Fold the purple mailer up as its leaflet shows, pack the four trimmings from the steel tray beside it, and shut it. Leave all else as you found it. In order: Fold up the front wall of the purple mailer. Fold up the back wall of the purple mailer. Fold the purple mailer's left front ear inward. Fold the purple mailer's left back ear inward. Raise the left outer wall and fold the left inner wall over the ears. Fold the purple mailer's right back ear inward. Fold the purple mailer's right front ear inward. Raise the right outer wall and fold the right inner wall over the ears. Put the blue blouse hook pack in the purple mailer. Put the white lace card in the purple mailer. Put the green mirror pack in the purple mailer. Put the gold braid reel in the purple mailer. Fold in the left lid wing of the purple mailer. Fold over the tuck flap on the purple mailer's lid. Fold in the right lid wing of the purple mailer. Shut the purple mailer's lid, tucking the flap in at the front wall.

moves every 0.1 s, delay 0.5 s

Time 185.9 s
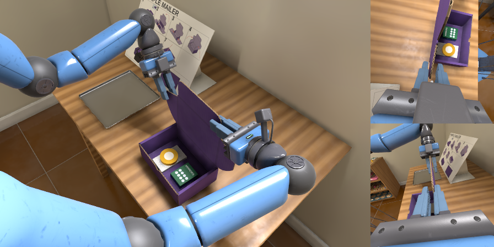C551 R517631357443526578581500559003e479611276 L487652400533582453419499441005e409607372

hold
R499499499502500498500
R496500497507500490500
R492501495514500481500
R489503492521500472500
R488506491525499466500 L499500499499500500500
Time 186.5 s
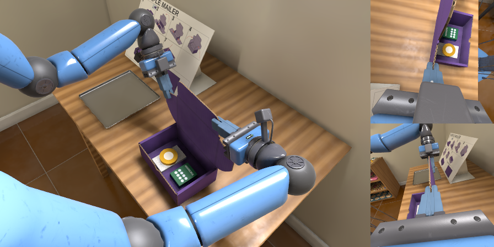C551 R517631357444526578581500559001e479611276 L487652400533582453419499441001e409607372

R488509492526499464500
R490511492527499463500
R492513494527499463500
R494515495526499464500
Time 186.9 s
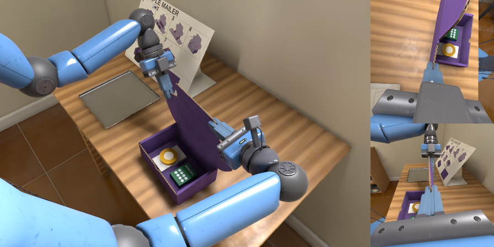C551 R514632354453524585574459553001e471614272 L487652400533582454419500441001e409607372

R496516497526499464500
R498516498525499464500
R499514499520499470500
R500510500514499479540
